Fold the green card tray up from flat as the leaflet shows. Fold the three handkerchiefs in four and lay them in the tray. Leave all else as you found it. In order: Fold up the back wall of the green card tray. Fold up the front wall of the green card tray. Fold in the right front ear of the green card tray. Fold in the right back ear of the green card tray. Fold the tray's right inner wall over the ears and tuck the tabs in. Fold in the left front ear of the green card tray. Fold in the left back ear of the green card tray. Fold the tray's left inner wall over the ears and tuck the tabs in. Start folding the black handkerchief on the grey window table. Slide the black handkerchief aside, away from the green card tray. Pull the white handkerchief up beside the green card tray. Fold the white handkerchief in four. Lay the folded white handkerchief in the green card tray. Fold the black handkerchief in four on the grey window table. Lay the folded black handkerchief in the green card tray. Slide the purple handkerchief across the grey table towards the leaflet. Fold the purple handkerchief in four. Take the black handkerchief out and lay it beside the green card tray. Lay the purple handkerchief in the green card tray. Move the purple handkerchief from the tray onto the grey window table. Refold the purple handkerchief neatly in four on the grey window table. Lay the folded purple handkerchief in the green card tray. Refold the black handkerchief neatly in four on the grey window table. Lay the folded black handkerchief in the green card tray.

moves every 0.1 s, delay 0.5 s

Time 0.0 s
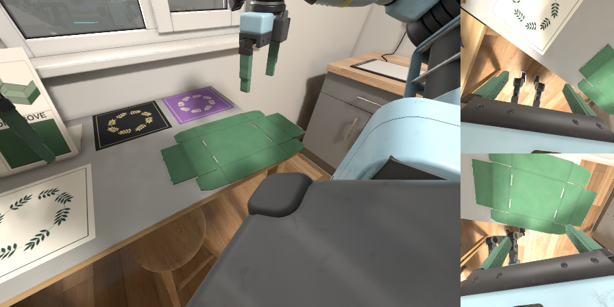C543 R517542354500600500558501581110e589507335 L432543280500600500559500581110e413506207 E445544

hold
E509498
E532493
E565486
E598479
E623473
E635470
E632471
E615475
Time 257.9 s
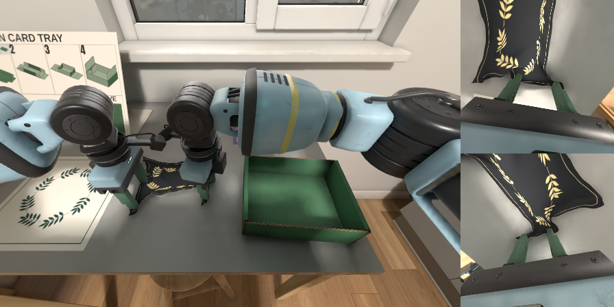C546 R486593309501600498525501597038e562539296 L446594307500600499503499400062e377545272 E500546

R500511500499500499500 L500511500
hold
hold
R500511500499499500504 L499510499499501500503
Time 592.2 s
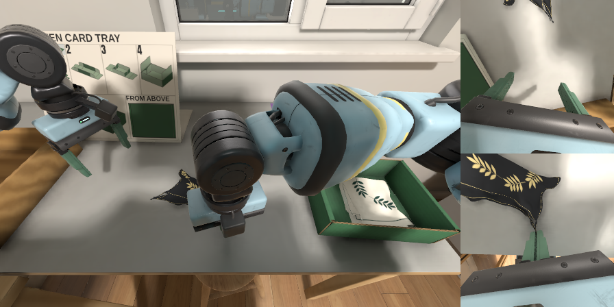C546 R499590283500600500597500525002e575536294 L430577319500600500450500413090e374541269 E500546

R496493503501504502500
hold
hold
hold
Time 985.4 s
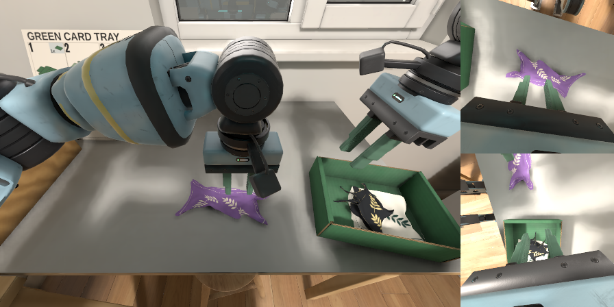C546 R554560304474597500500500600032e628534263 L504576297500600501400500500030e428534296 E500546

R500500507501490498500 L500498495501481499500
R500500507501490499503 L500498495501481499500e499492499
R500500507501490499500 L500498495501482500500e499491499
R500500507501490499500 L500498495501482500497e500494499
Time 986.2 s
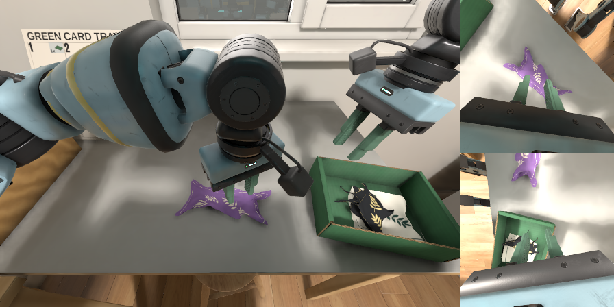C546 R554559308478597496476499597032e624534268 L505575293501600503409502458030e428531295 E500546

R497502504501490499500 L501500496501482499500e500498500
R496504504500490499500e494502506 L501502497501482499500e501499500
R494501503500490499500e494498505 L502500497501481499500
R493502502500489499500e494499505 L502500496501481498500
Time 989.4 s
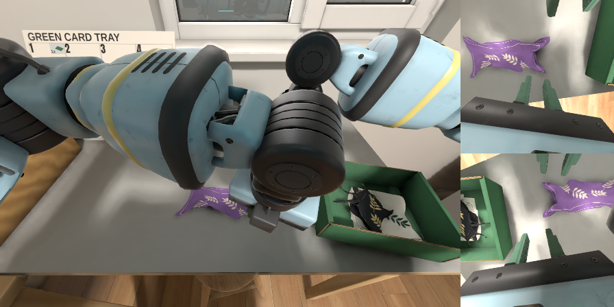C546 R528577311499599485400500505035e598537288 L515581285500599515592506462024e439524294 E500546

R497504496 L502504501500495499500
hold
R500500500 L500500500
hold
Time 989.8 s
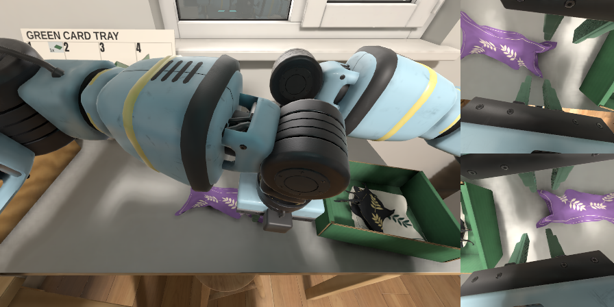C546 R523582307500599486400500500035e595540289 L517585286500599514599502490024e441526295 E500546

hold
hold
R500506500 L500506500
R500511500 L500511501
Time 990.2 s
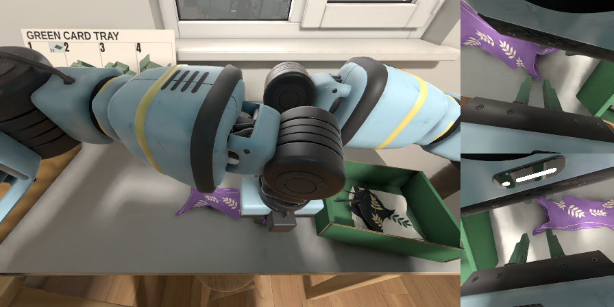C546 R521585305500599487400500500035e594541289 L518587287500599514600500499024e442527295 E500546

R500514500 L500514501
R500512500 L500512502
R500507500 L499507501
hold
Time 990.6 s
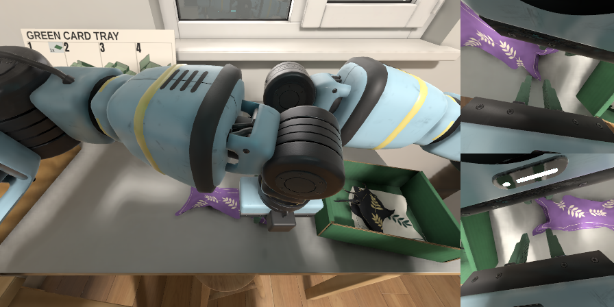C546 R521585305500599487400500500035e594541289 L517587287500599514600500499024e442527295 E500546

L500500500
hold
L500500500501500500500
R499501498504500500500 L500500499505500500500
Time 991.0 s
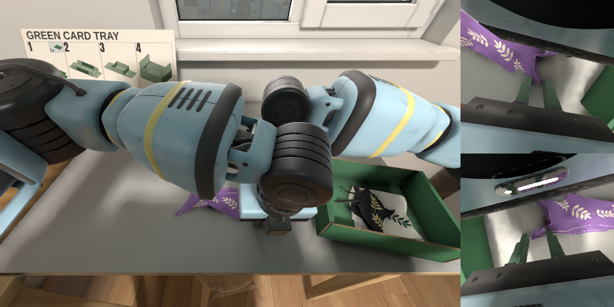C546 R521591305500599486400500500035e594544289 L517592287500599514600500499024e442530295 E500546

R499501497507500500500 L500500499508500500500
R499500497505500500500 L500500499506500500500
hold
L500500501
L500500501500500500497
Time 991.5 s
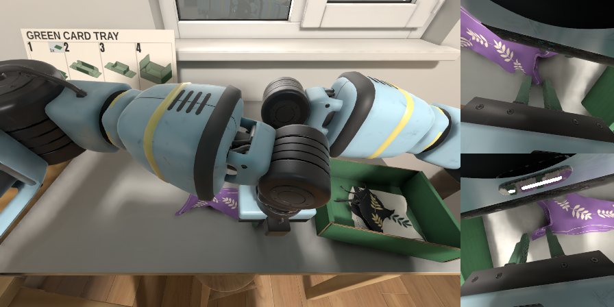C546 R521591305500599487400500501035e594544289 L517592287500599515600500499024e442530295 E500546

hold
R500502500 L500501500
R500503500 L500502500
R500503500 L500504500
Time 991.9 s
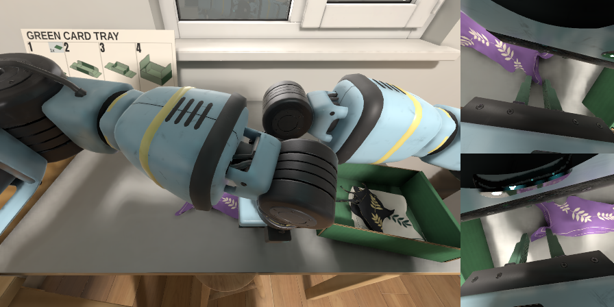C546 R521591304500600493400500501035e595543289 L517592287500598522600500499024e443529295 E500546

R501503500
R501504500
R500504500500500500496 L500503500500500501497
R500503500
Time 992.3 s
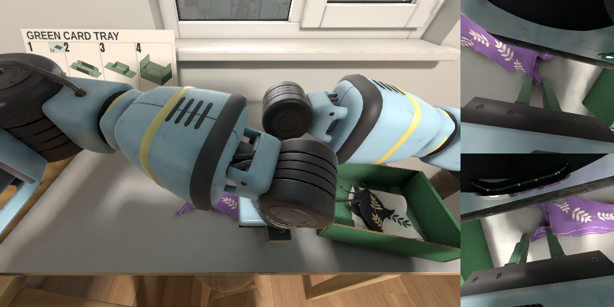C546 R521592304500600493400500501035e595544289 L517592287500598522600500499021e443529295 E500546

R500503500500500499494 L499503500500500500497
R499503500
R499503500500500499495 L498504500499499501497
R499503500 L497504500
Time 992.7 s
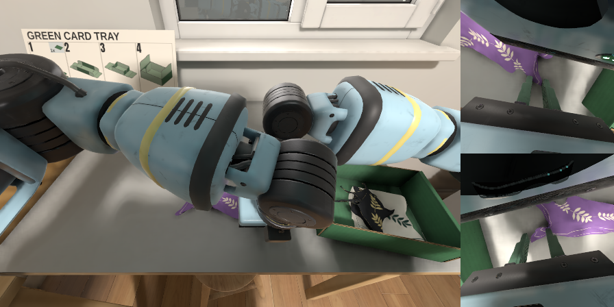C546 R521592304499600493400499501035e595544289 L517592287500597522600500499021e443529295 E500546

R499503500500500499497 L497503500500500501497
hold
R499503500499500499497 L497503500500500501497
hold
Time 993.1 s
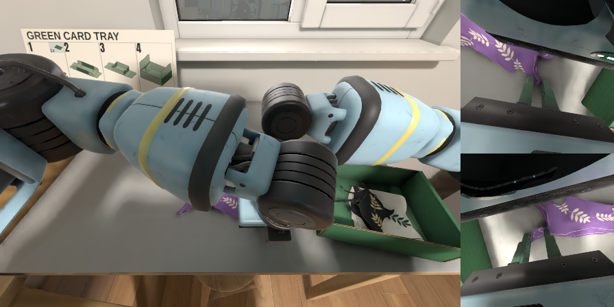C546 R520592304499600494400499501023e595544289 L518592287501597523600499499014e443529295 E500546

R498503500500500500496 L497504500
hold
R498503500500500500497 L497504500499500501497
R498503500 L496503500
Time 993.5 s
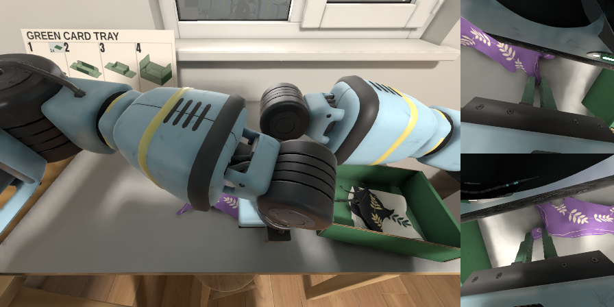C546 R520592304500600494400500501017e594544289 L517592287501597523600499499009e443529295 E500546

R498503500499500499497 L496504500499500501505
L497504500500500501500
R498503500500500500504
L497504500500500501497
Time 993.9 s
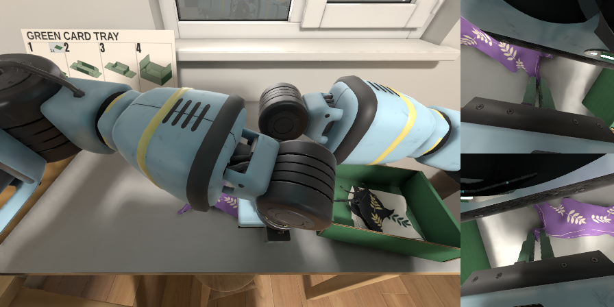C546 R519592304499600494400500501012e594544289 L517592287501597523600499499008e442529295 E500546

R498503500500500500495
R498503500 L497504500
R498503500
L496503500
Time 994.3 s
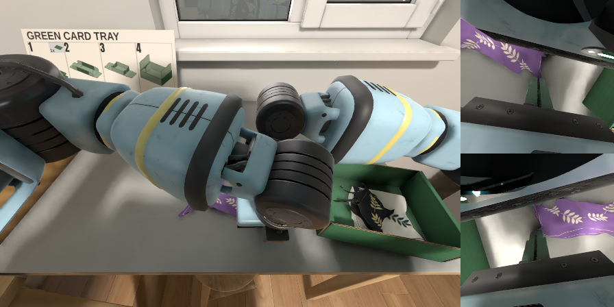C546 R518592304500600493400500501002e593544290 L517592287501597522600499499003e442529295 E500546

hold
hold
hold
hold
